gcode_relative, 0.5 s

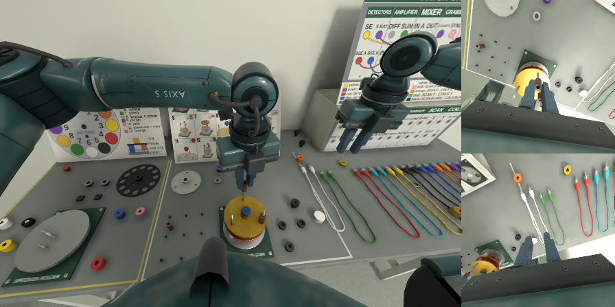R 401 -335 191, 0 0 -100, -14 -99 0, 23. L 338 -59 165, 0 0 -100, 20 -98 0, 13. Base. Camera 112 -7 463, 73 -6 -68, -9 -100 0

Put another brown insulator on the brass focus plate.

T2 G91 G1 X-0.8 Y0.2 Z-32.9 A0.0 B0.0 C0.0 S0.0
